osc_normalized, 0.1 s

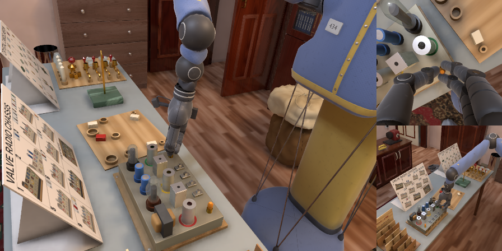R 768 -23 89, 15 0 -99, -59 -80 -9, 0, tips 0 -10 176, 15 12 178, -15 8 177. Base. Camera 1089 617 651, -42 -72 -55, -89 46 8

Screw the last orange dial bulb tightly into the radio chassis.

[0.006, -0.004, 0.000, 0.032, 0.005, -0.294, 1.00, 0.000, 0.000, 0.000, 0.000, 0.000, 0.000, 0.000, 0.000, 0.000, 0.000, 0.000, 0.000]
